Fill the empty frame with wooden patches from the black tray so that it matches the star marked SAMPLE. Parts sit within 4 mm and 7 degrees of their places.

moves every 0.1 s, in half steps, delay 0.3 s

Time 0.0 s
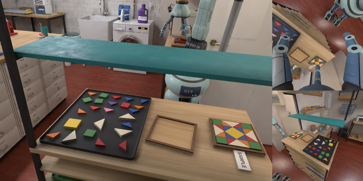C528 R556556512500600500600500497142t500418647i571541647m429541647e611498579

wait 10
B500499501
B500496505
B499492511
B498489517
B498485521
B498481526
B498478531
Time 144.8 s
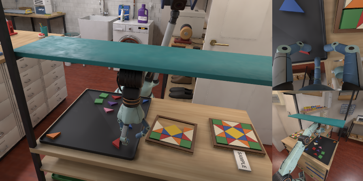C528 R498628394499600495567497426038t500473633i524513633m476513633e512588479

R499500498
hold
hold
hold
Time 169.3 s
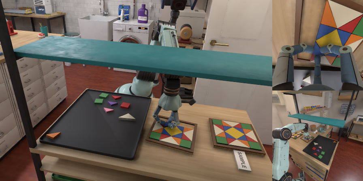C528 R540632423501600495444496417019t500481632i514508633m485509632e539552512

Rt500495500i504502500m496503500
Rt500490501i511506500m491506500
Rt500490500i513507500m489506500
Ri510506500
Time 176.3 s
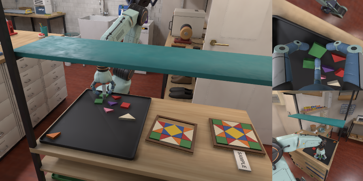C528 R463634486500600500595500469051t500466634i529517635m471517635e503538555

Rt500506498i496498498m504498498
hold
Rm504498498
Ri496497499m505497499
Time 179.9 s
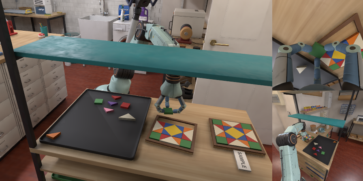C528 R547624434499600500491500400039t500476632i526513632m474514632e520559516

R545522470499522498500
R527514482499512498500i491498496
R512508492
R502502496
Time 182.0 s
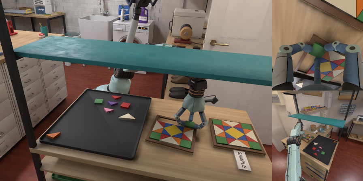C528 R564631423500600501465501406039t500476632i526513633m474514632e527578501

hold
Ri491498496
Rt500501499i496499498m504499498
Rt500499500i501500500m499500500
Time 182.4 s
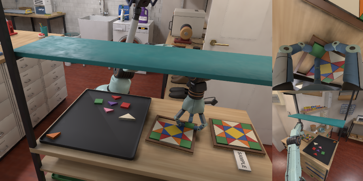C528 R564633423500600501465501406039t500476632i526513633m474514632e527578501

Rt500497500i502501500m498501500
Rt500496500i504502501m496502502
Rt500495500i502502500m498501500
Rt500496500m499501500
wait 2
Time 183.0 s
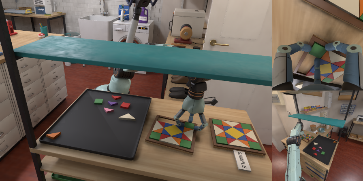C528 R564633423500600501465501406046t500472632i528515633m472515633e527578501

R500494500t500499501
R500486500
R500478500t500499500
R498476501
R486478504
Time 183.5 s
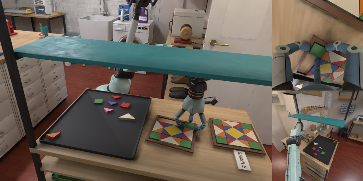C528 R564632423500600501465501406048t500469633i528515633m472515633e527578501

R470480513500498500500
R448478522500494500500
R428480533500492500500
R406484540500492500500
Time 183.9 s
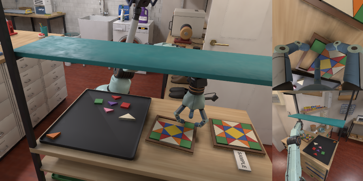C528 R561627424500600501465501406048t500468632i528515633m472515633e525574503

R392490547500490500500
R384494552500488500500
R382498553501488502500
R381498552499490503500
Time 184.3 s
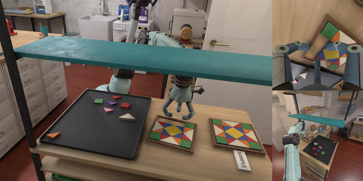C528 R544623432501600501471501404048t500468632i528515633m472515633e517557516

R380498550499490503500
R383498551501488502500
R383500551501488502500
R380500550501490502500
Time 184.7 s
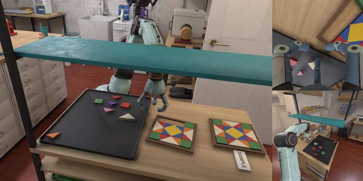C528 R519623444501600500479500402048t500468632i528515633m472515633e509546531

R380500550501490502500
R381500549501488502500
R381498549499488503500
R391506545499490503500
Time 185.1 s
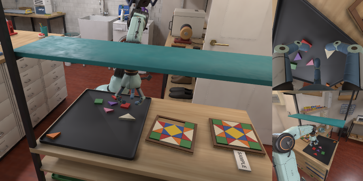C528 R493623455501600500488500401048t500468632i528515633m472515633e504541540

R405516538502492503500
R426520529502494503500
R445520522501494502500
R465514513
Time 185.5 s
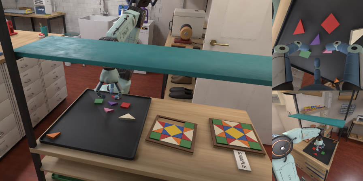C528 R469624466501600499496499400048t500468632i528515633m472515633e500540544

R483508507
R494502502
hold
hold
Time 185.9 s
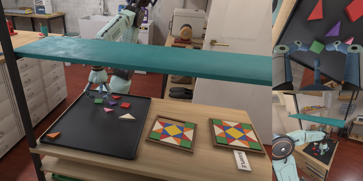C528 R459628471501600500499500400048t500468632i528515633m472515633e498540544

hold
hold
R501510497t500497503i502502503m498502503
R501520497
R499522498
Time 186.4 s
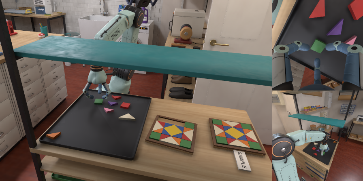C528 R459628471500600500499500400048t500468632i528515633m472515633e498540544

R500520500500498500500
R500516500
R500512500
R500508500
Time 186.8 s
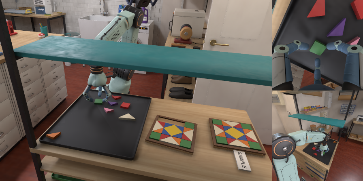C528 R458632470500600500500500400054t500466635i530517636m470517636e498540542

R500506500
R500504500
hold
hold
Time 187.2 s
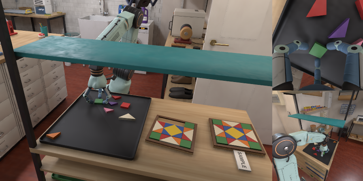C528 R458634470500600500500500400054t500466635i530517636m470517636e497540541

Rt500507497i495497497m505497497
hold
Rt500505498
Rt500500499i497499499m503499499
Rt500499500i499500499m501500499
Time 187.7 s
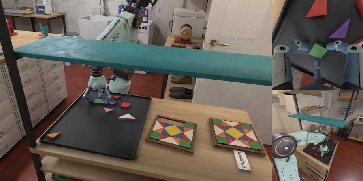C528 R458634470500600500500500400045t500471633i527515634m473515634e497540541

Ri499500500
Rt500497501i498499499m502499499
Rt500499500i495497498m505497498
Rt500501500i494497498m506497498
Rt500503499i494497497m507497497
Ri493498497
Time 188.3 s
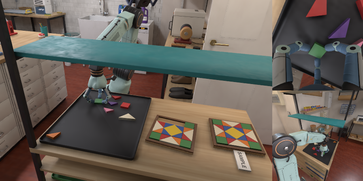C528 R458634470500600500500500400044t500469633i526514633m474514633e497540541

Rt500502499i492498497m508497497
R500498500t500502499i491497496m509497496
R500492500
R500482500
R502474499i491498496
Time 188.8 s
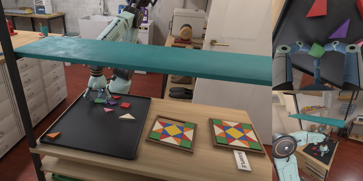C528 R458634470500600500500500400041t500472632i526512632m474512632e497540541

R505470497
R518466491500502500500m509498496
R535464484500506500500
R557476474500508500500
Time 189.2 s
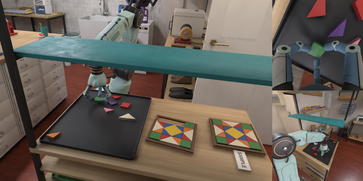C528 R459630470500600500500500400040t500472632i526512632m474512632e498540543

R575490465500510500500
R594498458500512500500
R610500452500514500500
R615502449499514498500
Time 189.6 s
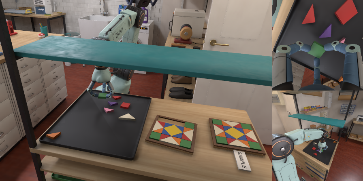C528 R468624466500600500495500400040t500472632i526512632m474512632e501540543

R615502446501514497500
R615500446501514497500
R616502448499514498500
R618502447499514498500
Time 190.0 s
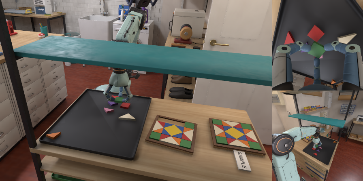C528 R491624455499600500485500401040t500472632i526512632m475512632e505543537

R615502449499514498500
R601512453499514498500i491499496m509499496
R585520461499512498500
R564522470499508498500t500501500
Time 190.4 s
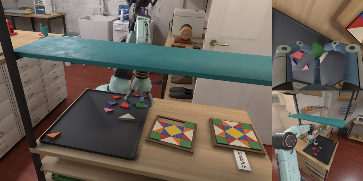C528 R516624443499600501475500403040t500472632i526512632m475512632e510549527

R546520479499506498500
R527514487
R512506492
R503502498
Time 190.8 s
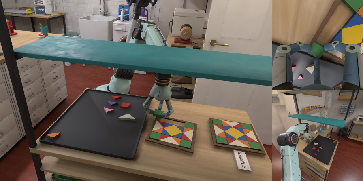C528 R533628435499600501467500406040t500472632i526512632m475512632e515555519

R500502500499500498500
R500500500
hold
hold
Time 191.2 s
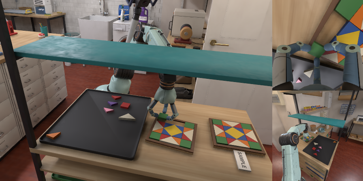C528 R536629434499600500466500406040t500472632i526512632m475512632e516556518

hold
R499500498502500499500
R499500498503500498500m510499496
R498500497506498498500
R497500495506498498500i490499496
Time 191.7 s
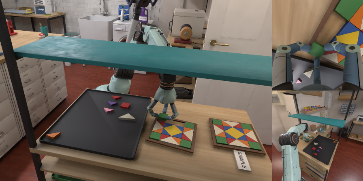C528 R536629434500600500466500406040t500472632i526512632m475512632e516556518

hold
hold
R500502500
R500506500
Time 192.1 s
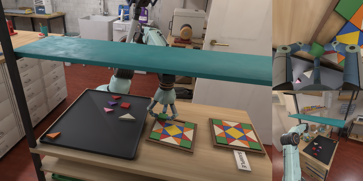C528 R535629433501600504467504406040t500472632i526512632m475512632e515558515

R500510500
R501506497
hold
R499504498
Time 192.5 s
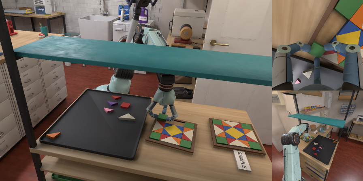C528 R535630433501600504467504406040t500472632i526512632m475512632e515558515

hold
R500504500
hold
R500500500
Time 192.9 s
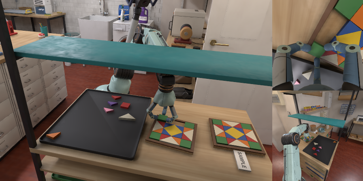C528 R535631433501600504467504406040t500472632i526512632m475512632e515558515

hold
Ri493499498m507499498
Ri498500500m502500500
Rt500498500i501501500m499501500
Rt500496500i503502500m497502500
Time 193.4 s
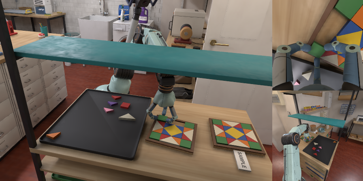C528 R535631433501600504467504406040t500473632i526512633m475512632e515558515

hold
Ri501502500
Rm500501500
Ri499501500m500501500
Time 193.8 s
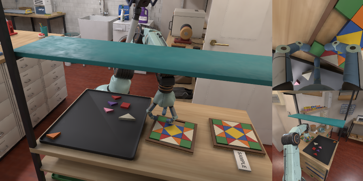C528 R535631433501600504467504406046t500469632i528514633m473514633e515558515

R500496500i500501500
R500490500i500501500m500501500
R495480503
R483470514500498500500
R466466529500496500500
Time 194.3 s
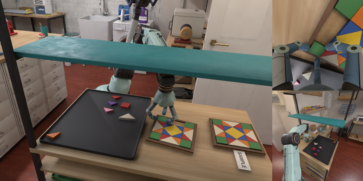C528 R535630433501600504467504406047t500469632i528515633m472515633e515558515

R447476547500496500500
R428486559498494501500
R414492573498492501500
R405496581498492501500
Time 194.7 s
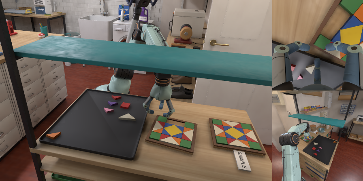C528 R528624439501600504469504405047t500469632i528516633m472516633e513552522

R398498586498492501500
R398500586499490503500
R398500586499490503500
R404502580499492503500
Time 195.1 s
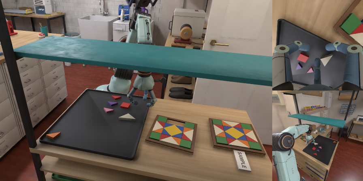C528 R508623456501600501475502403047t500469632i528516633m472516633e508542540

R413510571499494503500
R427518560501494502500
R446522545501494502500
R463520531
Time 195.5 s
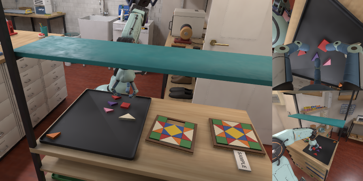C528 R488624474501600500481500402047t500469632i528516633m472516633e506539555

R479512516
R492504505
hold
R498500501
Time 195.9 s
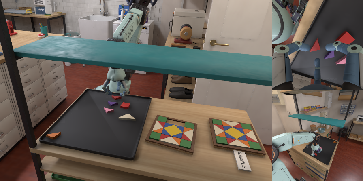C528 R480628481501600500483500401047t500469632i528516633m472516633e506538559

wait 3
R502508499t500507501i493496500m507496500
R502516499t500500501i498499499m502499499
R500520500t500502499i495498498m505498498
R500518500498500501500t500506500i495498500m505498500
